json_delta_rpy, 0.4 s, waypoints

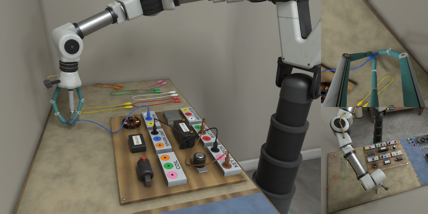R 654 -468 24, 12 -8 -99, -9 -99 7, 19, tips 0 -13 200, 20 10 201, -11 5 200. Base. Camera 785 384 474, -48 -76 -44, -85 53 0

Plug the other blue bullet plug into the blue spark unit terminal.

{"arm": {"position": {"x": -1.0, "y": 0.2, "z": 4.3}, "rotation": {"roll": -0.1, "pitch": 0.1, "yaw": 0.0}, "grip": 0.02, "thumb": {"thumb_x": 0.0, "thumb_y": 7.3, "thumb_z": -1.9}, "index": {"index_x": -0.6, "index_y": -0.4, "index_z": 0.3}, "middle": {"middle_x": 3.0, "middle_y": -3.9, "middle_z": -1.0}}, "base": {"forward": 0.1, "left": -0.6, "turn_left": 0.0}}
